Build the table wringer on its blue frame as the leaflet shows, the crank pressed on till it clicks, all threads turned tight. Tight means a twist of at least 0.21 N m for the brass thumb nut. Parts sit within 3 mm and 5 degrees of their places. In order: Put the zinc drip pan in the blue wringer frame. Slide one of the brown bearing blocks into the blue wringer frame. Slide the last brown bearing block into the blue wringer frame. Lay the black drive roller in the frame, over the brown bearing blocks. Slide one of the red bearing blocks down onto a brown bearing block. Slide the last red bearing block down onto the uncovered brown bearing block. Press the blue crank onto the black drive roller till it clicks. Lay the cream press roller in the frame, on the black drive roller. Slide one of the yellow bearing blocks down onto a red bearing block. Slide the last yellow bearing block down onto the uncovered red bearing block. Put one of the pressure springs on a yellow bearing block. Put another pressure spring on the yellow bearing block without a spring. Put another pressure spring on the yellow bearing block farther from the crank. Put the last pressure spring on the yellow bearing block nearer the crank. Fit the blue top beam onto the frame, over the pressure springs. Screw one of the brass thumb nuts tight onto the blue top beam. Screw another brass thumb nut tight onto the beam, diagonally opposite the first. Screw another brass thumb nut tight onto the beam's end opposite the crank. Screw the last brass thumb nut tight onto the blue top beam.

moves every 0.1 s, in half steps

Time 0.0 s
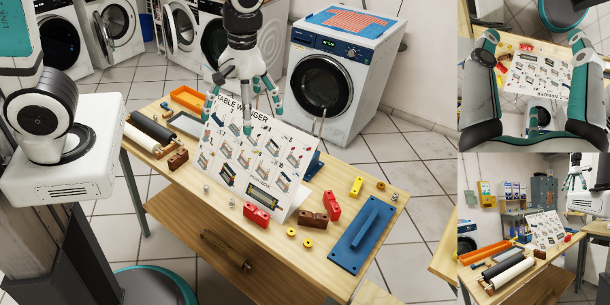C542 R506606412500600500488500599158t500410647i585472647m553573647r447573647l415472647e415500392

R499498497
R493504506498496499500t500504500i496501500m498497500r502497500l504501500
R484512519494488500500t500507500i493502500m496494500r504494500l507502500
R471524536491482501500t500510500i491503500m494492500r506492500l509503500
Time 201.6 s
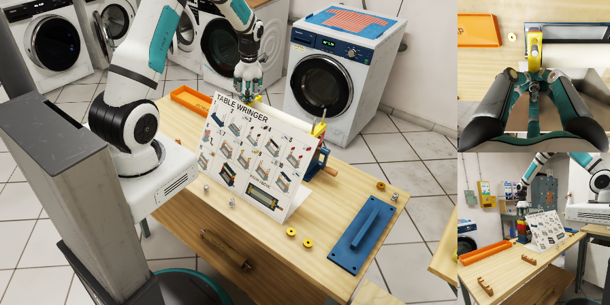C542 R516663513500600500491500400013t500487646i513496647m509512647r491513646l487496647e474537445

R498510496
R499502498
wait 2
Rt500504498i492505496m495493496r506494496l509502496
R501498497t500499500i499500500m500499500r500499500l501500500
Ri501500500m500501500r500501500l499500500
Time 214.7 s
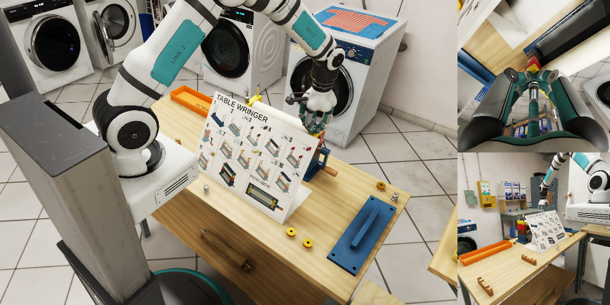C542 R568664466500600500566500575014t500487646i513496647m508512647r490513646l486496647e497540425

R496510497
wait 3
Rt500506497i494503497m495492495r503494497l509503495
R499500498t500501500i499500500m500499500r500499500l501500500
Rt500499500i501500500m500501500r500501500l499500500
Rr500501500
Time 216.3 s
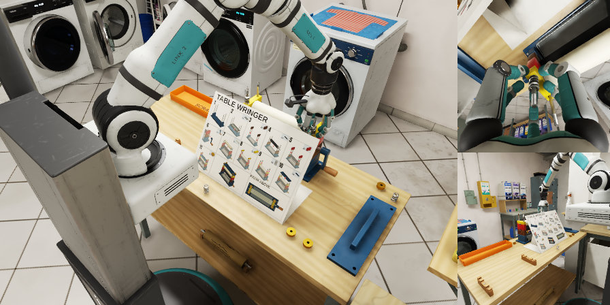C542 R568665466500600500566500575038t500473646i526492647m516522647r484522646l474492647e497541426

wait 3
Rr501500500
hold
hold
R499488498
R499472498
R499450498
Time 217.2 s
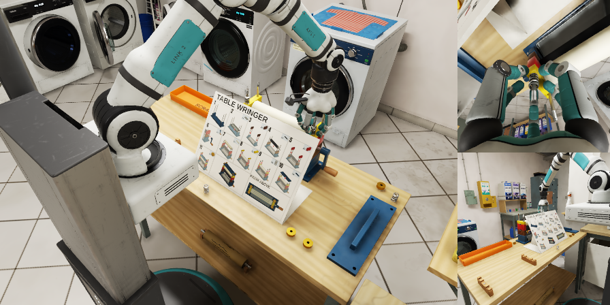C542 R568664466500600500566500575038t500473646i526492647m516522647r484522646l474492647e496539425

R498428496
R502404495
R512388492
R519386488500498500500
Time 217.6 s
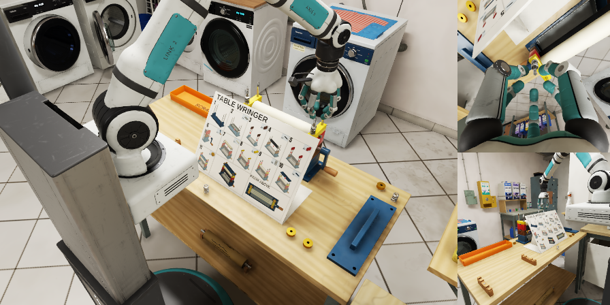C542 R569646466500600500566500575038t500473646i526492647m516522647r484522646l474492647e490533421

R522396482500496500500
R508412480500494500500
R481432480498492501500
R448452481498488501500
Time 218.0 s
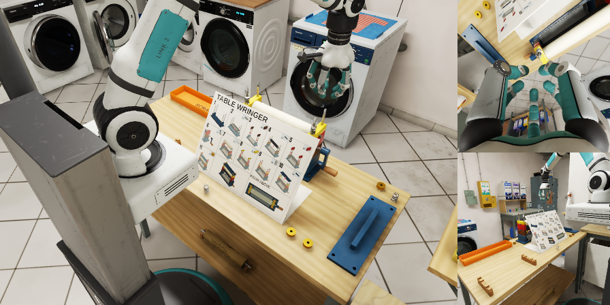C542 R571625462501600500563499578038t500473646i526492647m516522647r484522646l474492647e485528417

R415470482500484500500
R389486484500482500500
R377502486500482500500
R374514489501482502500
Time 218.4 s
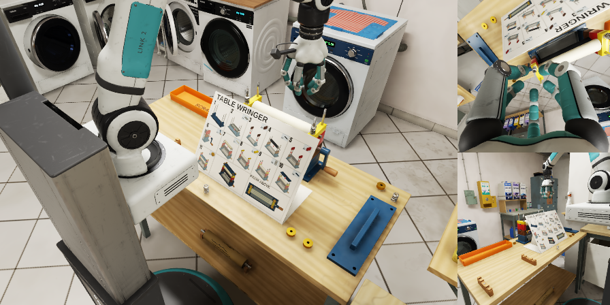C542 R548621459501600500552499586038t500473646i526492647m516522647r484522646l474492647e467519409

R375520491499484503500
R377526496
R384532504501500502500
R402538513501512502500
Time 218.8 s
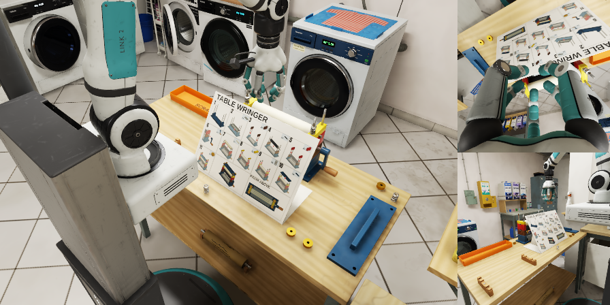C542 R522627458501600500546500589038t500473646i526492647m516522647r484522646l474492647e452515402

R429544524501524502500
R462542530501530502500
R487532529501530502500
R501518520501522502500
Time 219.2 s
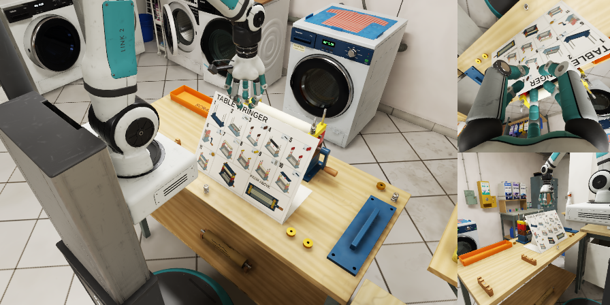C542 R511635464500600500561500580038t500473646i526492647m516522647r484522646l474492647e452515404

hold
hold
R500498496
hold
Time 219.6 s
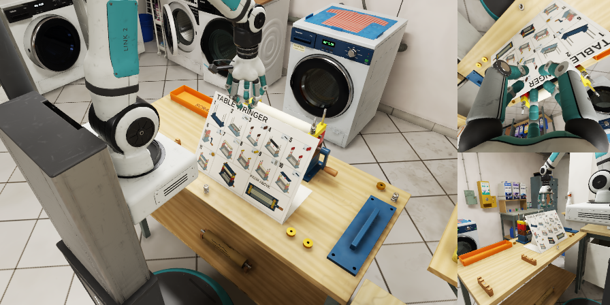C542 R512636466500600500566500575038t500473646i526492647m516522647r484522646l474492647e453515406

hold
hold
R503500496
hold
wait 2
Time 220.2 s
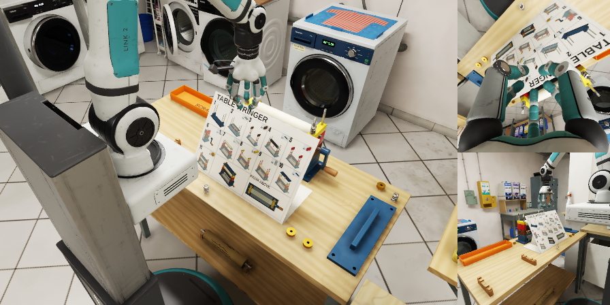C542 R512636466500600500566500575038t500473646i526492647m516522647r484522646l474492647e454515406

B500496500
B500484500
B501468500
B501455500
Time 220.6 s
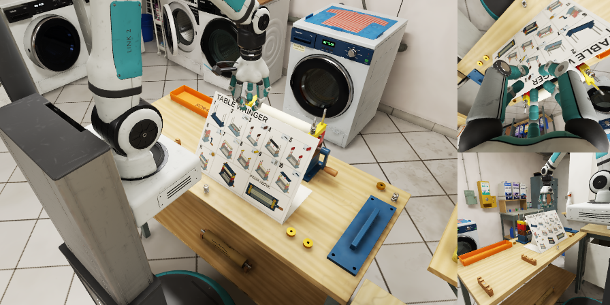C542 R516636462500600500566500575038t500473646i526492647m516522647r484522646l474492647e459515401

B501449500
R501498497500500500500 B501451500
B501460500
B500476500
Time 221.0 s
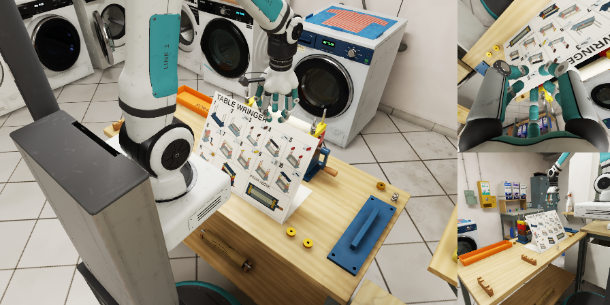C542 R534636447500600500566500575038t500473646i526492647m516522647r484522646l474492647e474515388

B500492500
hold
hold
hold
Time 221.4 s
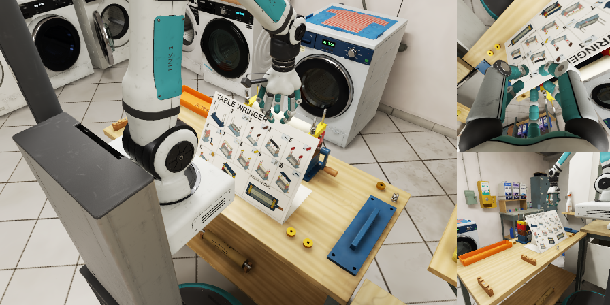C542 R534636447500600500566500575038t500473646i526492647m516522647r484522646l474492647e476515387

hold
hold
hold
hold
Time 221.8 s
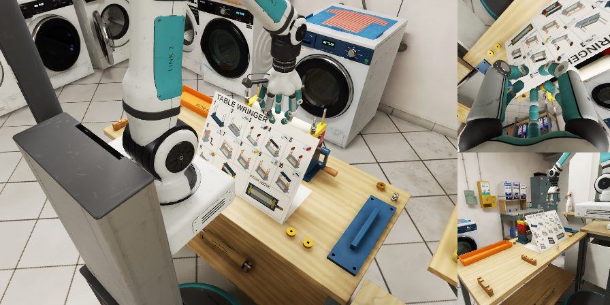C542 R534636446500600500566500575038t500473646i526492647m516522647r484522646l474492647e476515387

R490510503500490500500i499500500m500499500l501500500
R479522506500480500500t500501500i497501499m498497499r501498500l503501499
R464538509500478500500t500505498i492503496m495493496r504494497l508503496
R453554510500480500500t500501500i498501500m499499500r500499500l502501500
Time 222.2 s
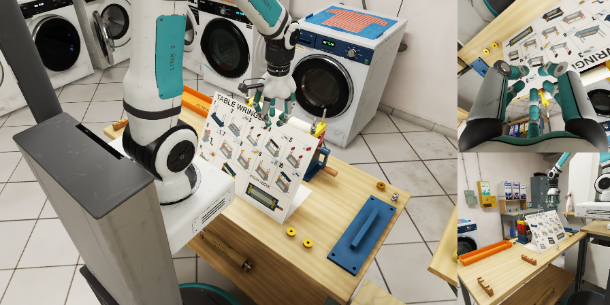C542 R531640448500600500559500581036t500474646i524492646m515520646r485521646l476492646e477516388

R441572507i502499501m502502501l498499501
R431584505
R428590503502506499500t500499501
R427592501503514501500
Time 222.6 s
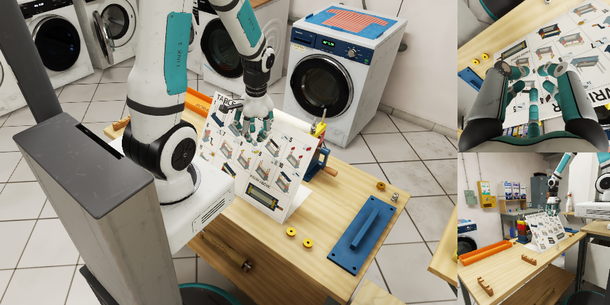C542 R518657450500600499553500585035t500474646i524492646m515521646r485521646l476492646e479518397

R426592499501518502500
R427592496500522500500
R427592496502526499500
R426592495503528501500
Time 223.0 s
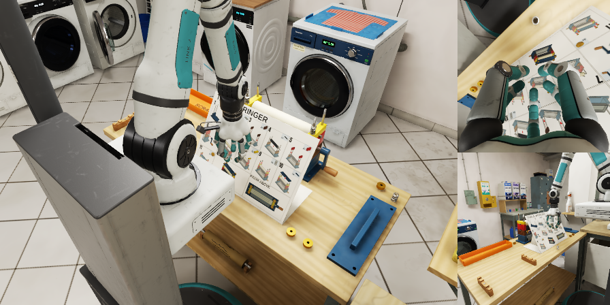C542 R499680450501600499567500574036t500474647i525492646m515521646r485521646l475492646e482524413

R426588490501528502500
R429582488501530502500
R439568486503530501500
R449552483503528501500
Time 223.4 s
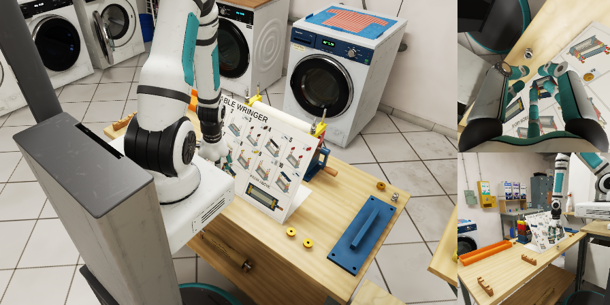C542 R484698448500600500582500557036t500474647i525492646m516521646r485521646l475492646e480535431

R461534484500524500500
R474520488500518500500
R487508493500510500500
hold
